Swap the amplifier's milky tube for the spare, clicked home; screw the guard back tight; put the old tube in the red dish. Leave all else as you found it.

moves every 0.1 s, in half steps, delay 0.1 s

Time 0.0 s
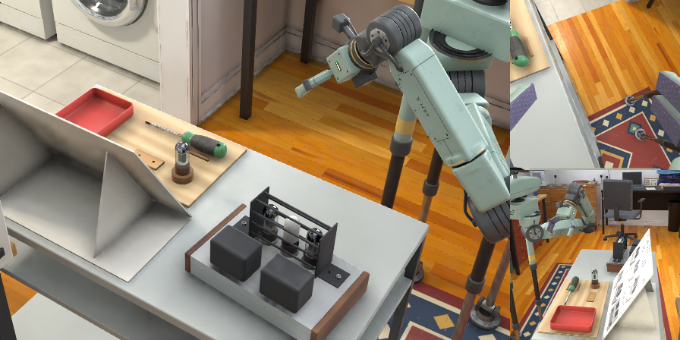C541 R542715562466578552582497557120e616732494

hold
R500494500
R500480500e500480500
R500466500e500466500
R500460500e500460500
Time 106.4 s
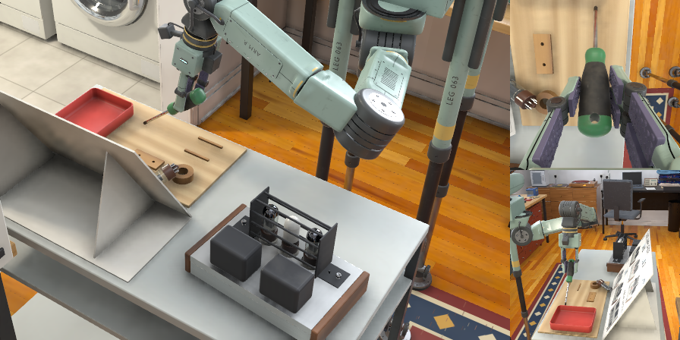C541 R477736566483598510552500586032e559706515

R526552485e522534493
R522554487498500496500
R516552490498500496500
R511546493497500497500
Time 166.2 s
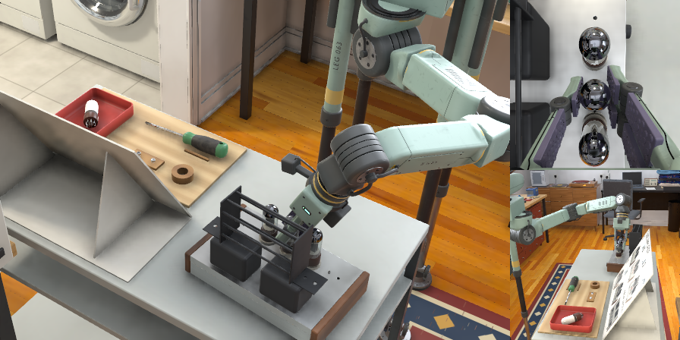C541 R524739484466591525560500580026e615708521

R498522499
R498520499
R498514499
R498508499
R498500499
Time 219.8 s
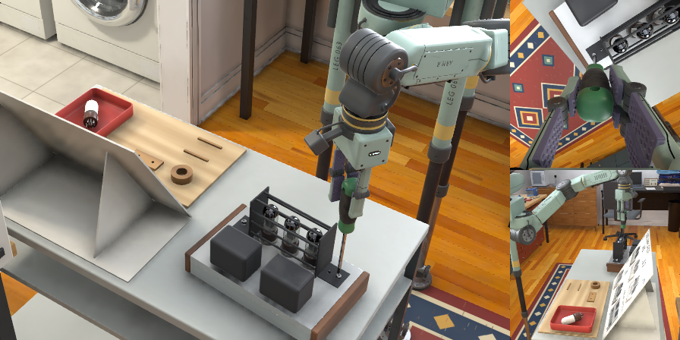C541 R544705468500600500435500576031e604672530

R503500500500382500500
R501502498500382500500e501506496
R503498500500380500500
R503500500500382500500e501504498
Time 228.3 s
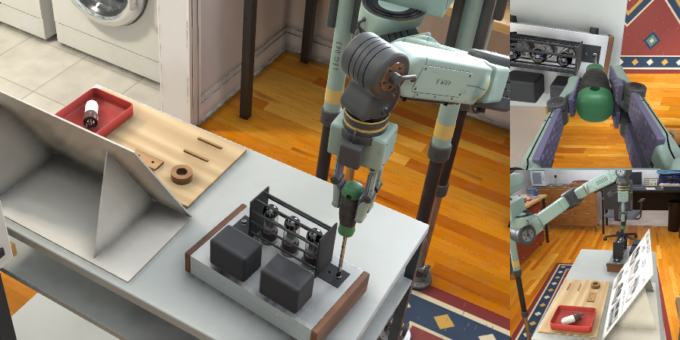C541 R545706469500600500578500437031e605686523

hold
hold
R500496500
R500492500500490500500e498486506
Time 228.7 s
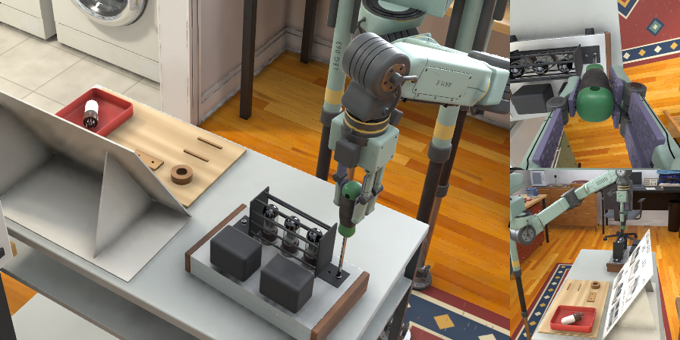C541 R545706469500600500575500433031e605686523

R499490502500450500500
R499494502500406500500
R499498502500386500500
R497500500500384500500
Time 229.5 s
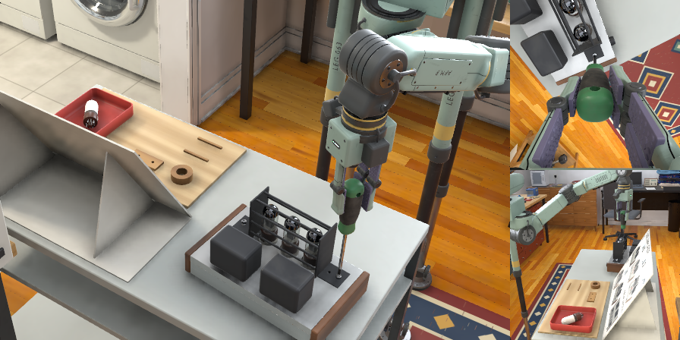C541 R545705469500600500574500567031e605678527

R498498499499384502500
R498498499500382500500
R500500497500384500500
R500500497500380500500
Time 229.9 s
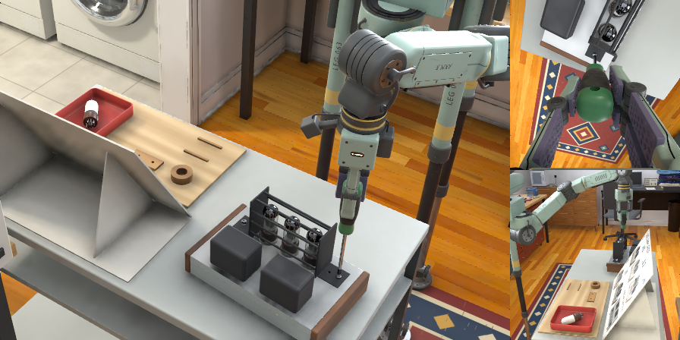C541 R544705469500600500497500600031e604674529

R501498498499380502500e500494503
R501498498499382502500
R501500498500382500500e501502498
R501500498500382500500
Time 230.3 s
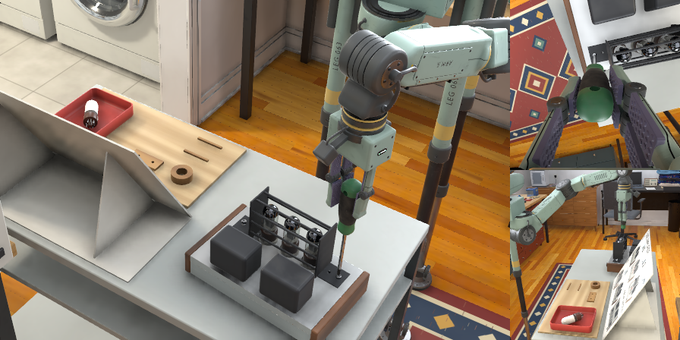C541 R544705468500600500420500560031e604672530

R501500498500382500500e501504498
R503498500500384500500
R503500500502382501500e502500501
R503500500500384500500e503504500
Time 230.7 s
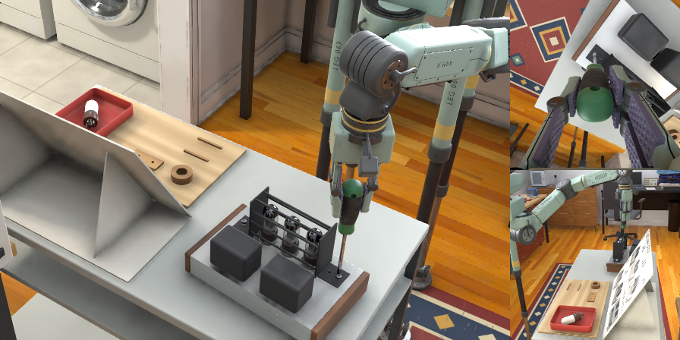C541 R545705468500600500403500476031e604672530

R503500500500382500500
R502500501500388500500e503504500
R502506501500434500500
R500514500500482500500
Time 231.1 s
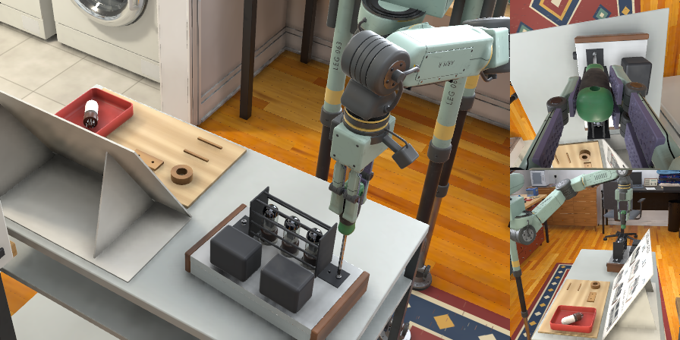C541 R545706468500600500443500418031e605673530

R498510499500544500500
R497504500500594500500
R498504499500616500500
R498504499502618501500
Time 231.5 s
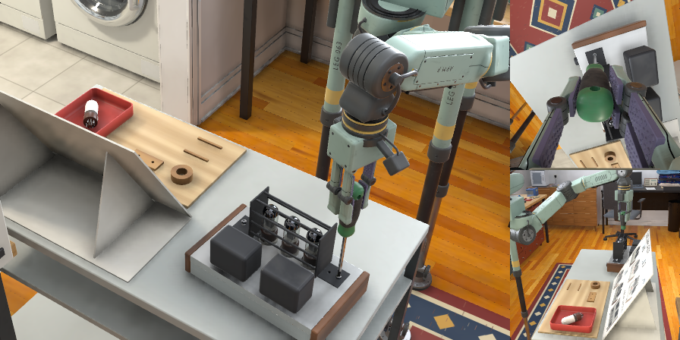C541 R545706468500600499409500459031e605676528

R497504500502622501500
R497504500500620500500
R497504500500620500500
R497504500503620500500
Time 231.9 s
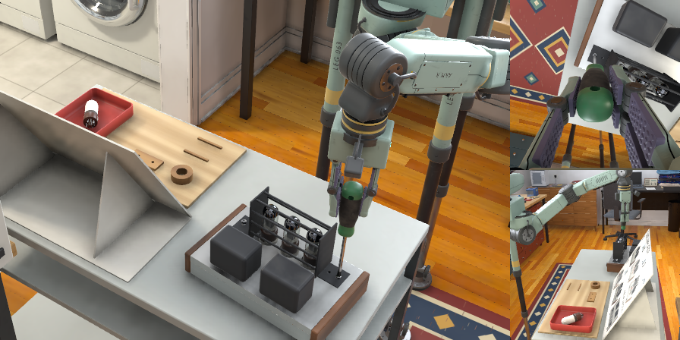C541 R545706468500600499410500544031e605680526

R499504502503622500500
R497504503500620500500
R500504503502622501500
R500504503503620500500e503496503
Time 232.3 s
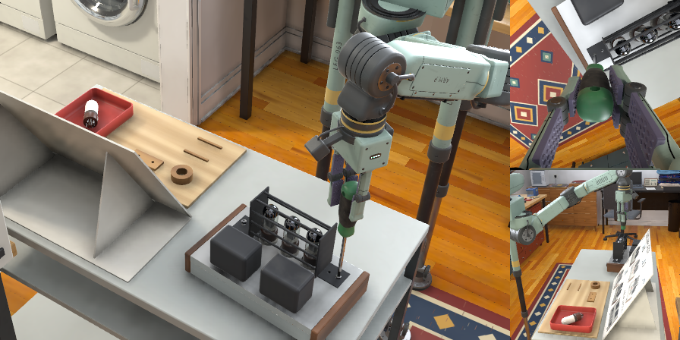C541 R545706469500600499488501599031e605684524

R500504503503622500500
R500504503501620498500
R502504501501620498500e500496503
R502504501503618500500
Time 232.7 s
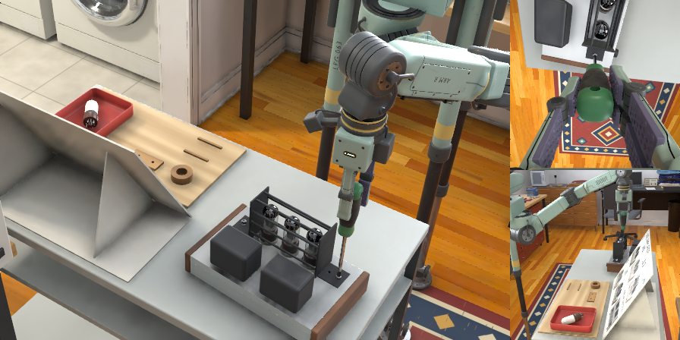C541 R545707469500600499570501572031e606683525

R503504500503620500500
R500504500501620498500e502496501
R503504500501620498500
R503502500500616500500
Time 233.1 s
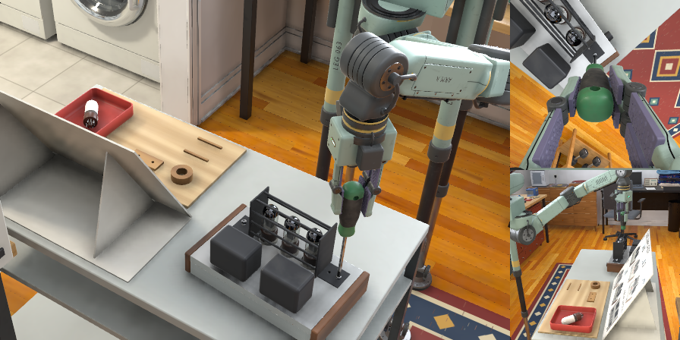C541 R545707469500600499600500492031e606683525

R501502498501618498500
R501502498501610498500
R500502500500568500500
R500502500500526500500
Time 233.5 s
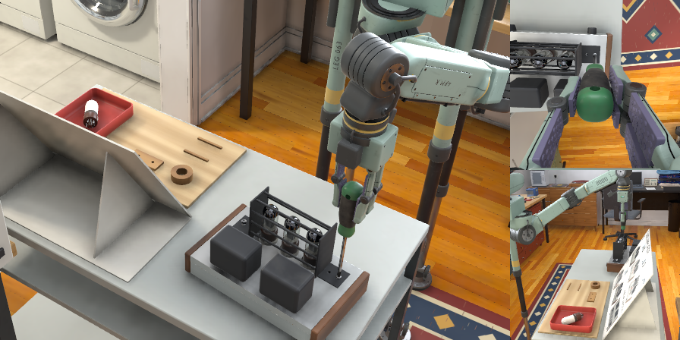C541 R545707469500600499576500435031e606686523

hold
hold
R500496500
R500492500502492501500
R500490500500450500500e498482509
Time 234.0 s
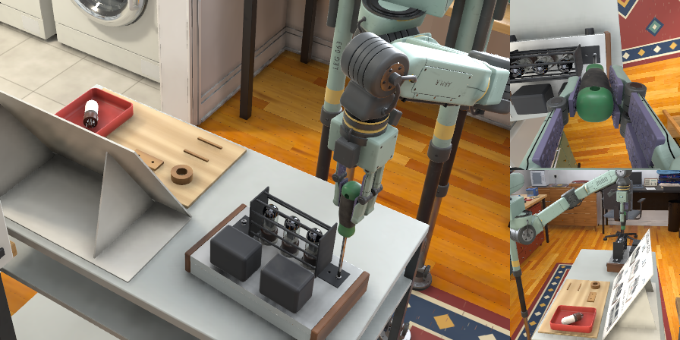C541 R545706469500600500576500435031e605685523

R499494502500406500500
R499498502500386500500
R497500500500384500500
R497500500500384500500
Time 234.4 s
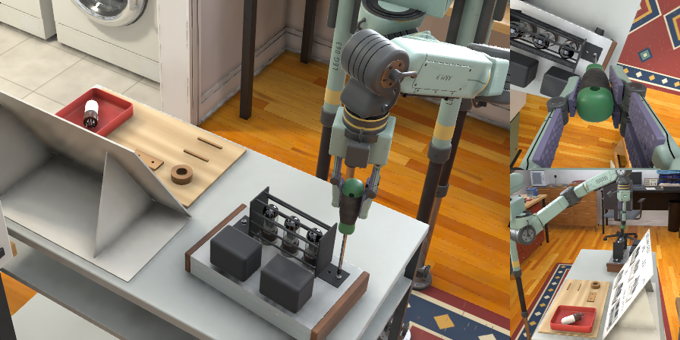C541 R545705469500600500600500496031e605681525

R498498499499382502500
R498498499499382502500
R500498500500380500500
R497500500500382500500
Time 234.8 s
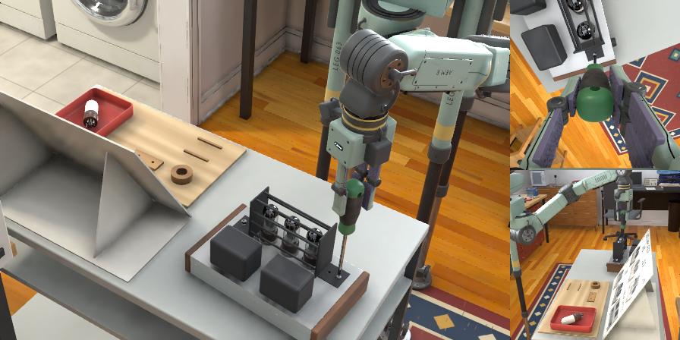C541 R545705469500600500558500581031e605677527

R498500499500380500500
R500500497499384502500
R500498497499384502500
R501498498500384500500e499492504
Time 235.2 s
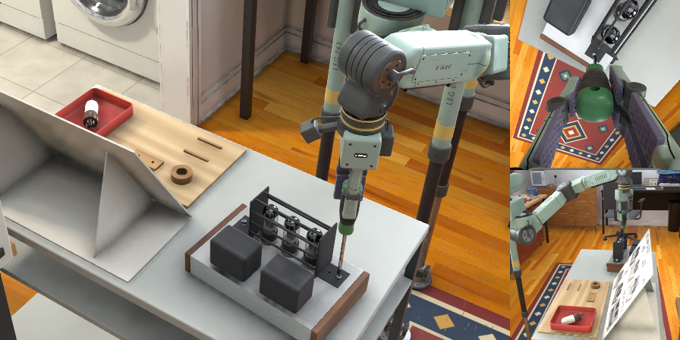C541 R544706469500600500485500599031e605673530

R501498498500380500500
R501500498500382500500e500504497
R501500498500382500500
R501502498500384500500e501504498
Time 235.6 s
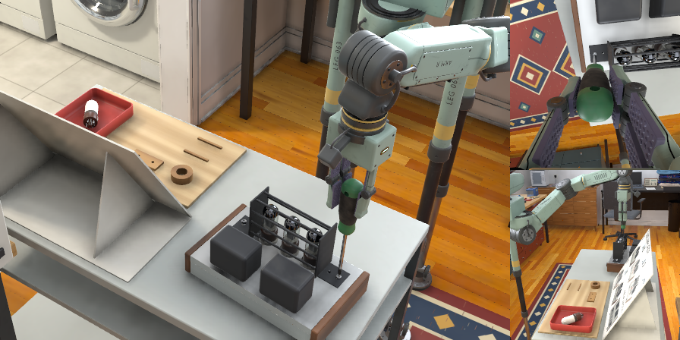C541 R544705468500600500414500551031e604672530

R501498498500382500500
R503500500499382502500e503502500
R503498500500382500500e503504500
R503500500500382500500
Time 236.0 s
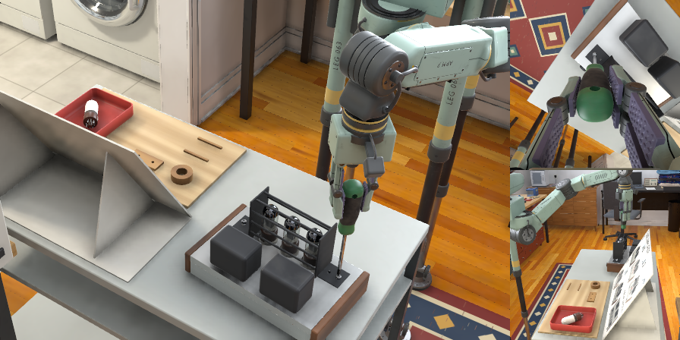C541 R545705468500600500406500466031e605673530

R502500501500390500500e501504498
R500506503500432500500
R500514500500484500500
R500510500500544500500
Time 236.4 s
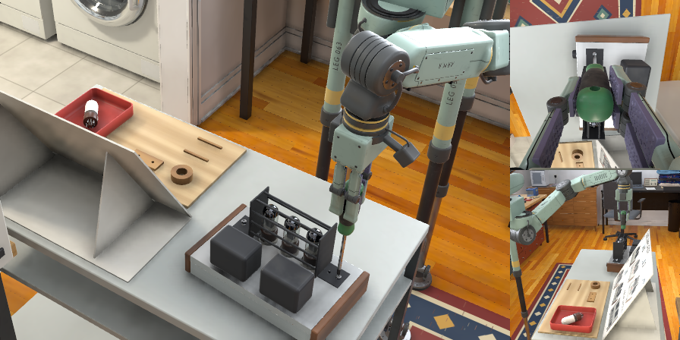C541 R545706468500600500444500417031e605674530

R498504499500590500500
R498504499503610500500
R498504499503614500500
R497504500502616501500
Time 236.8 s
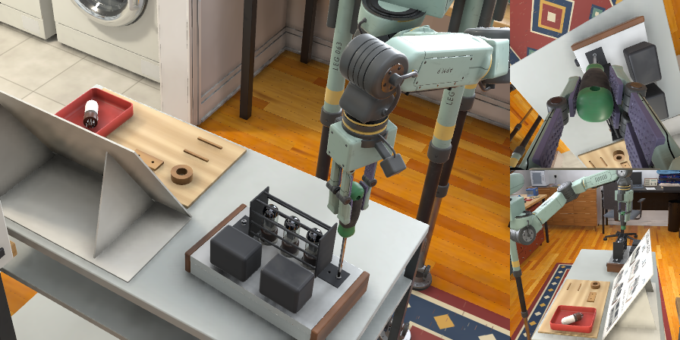C541 R545707468500600500403500476031e605677527

R497504500502618501500e501512493
R497504500500614500500
R497504503500614500500
R499504502502616501500
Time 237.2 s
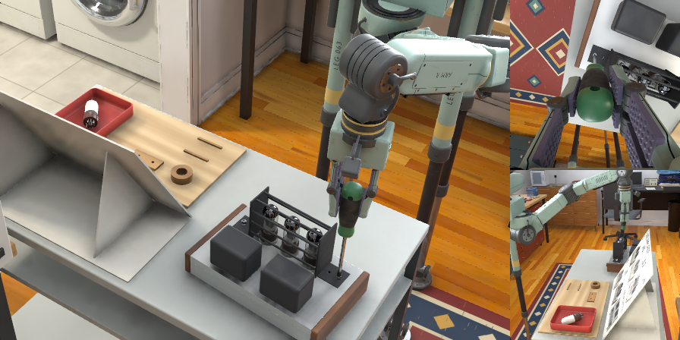C541 R545707468500600499413501549031e605680526

R499504502503614500500
R499504502501618498500
R499504502501614498500e500502500
R500504503503616500500
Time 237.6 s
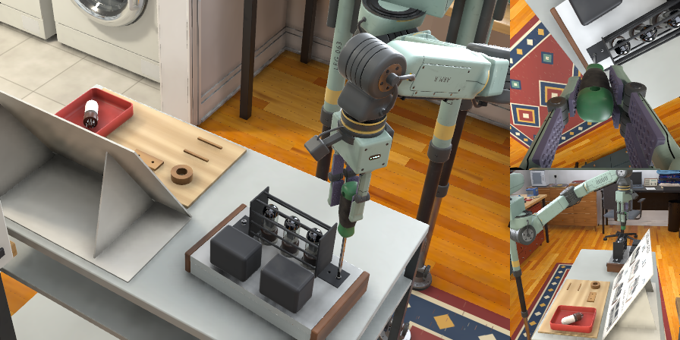C541 R544707469500600499489501599031e605682525

R500504503502616501500
R500504503501616498500e503504500
R502504501503618500500e502494504
R502504501503618500500
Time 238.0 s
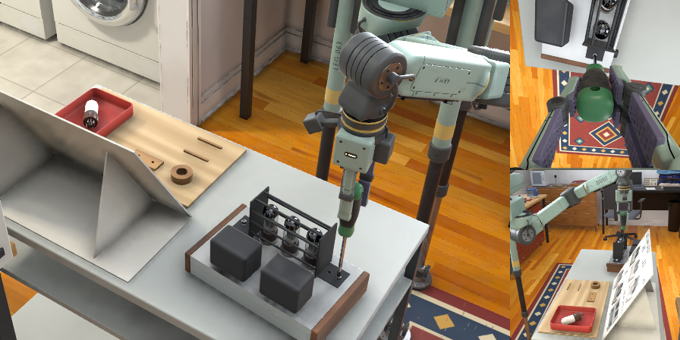C541 R545707469500600499559501581031e606683525

R502502501501610498500
R500502500501570498500
hold
hold
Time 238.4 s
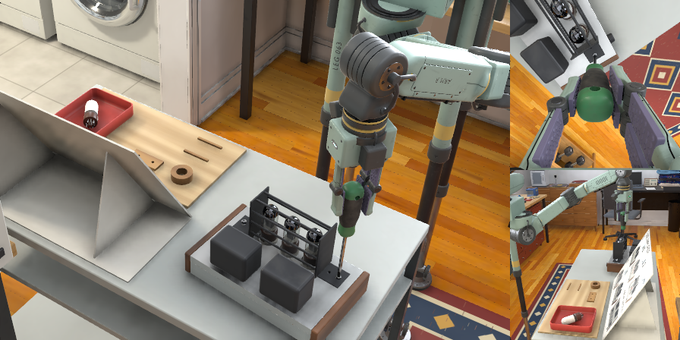C541 R545707469500600500594500533031e606684524

hold
R499502502500496500500
R499500502500490500500
R500488500
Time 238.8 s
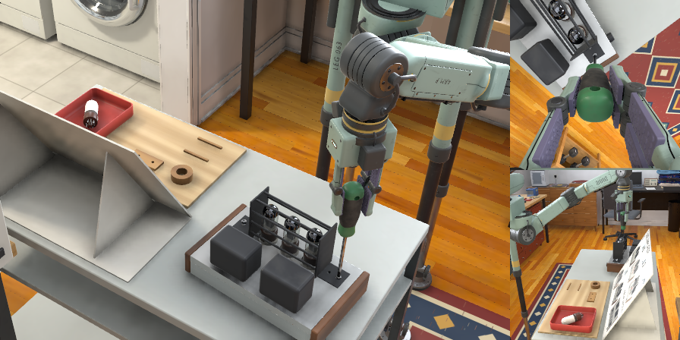C541 R545707469500600499593500536031e606684524

R502476501502502501500
R502472504500502500500
R506474508500490500500
R508472518500466500500
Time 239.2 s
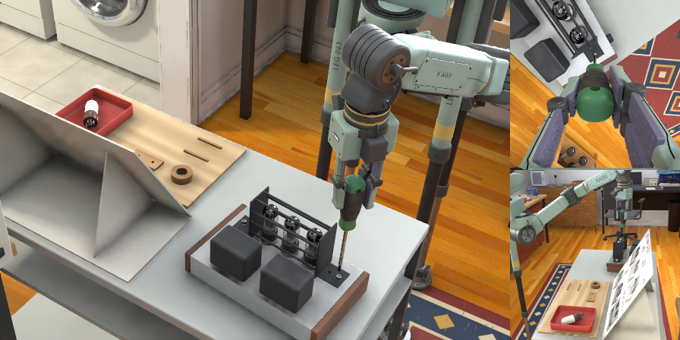C541 R545702470500600500593500536031e605681525

R511470530500440500500e517468523
R505470544500416500500
R497474553500400500500
R484480555500392500500
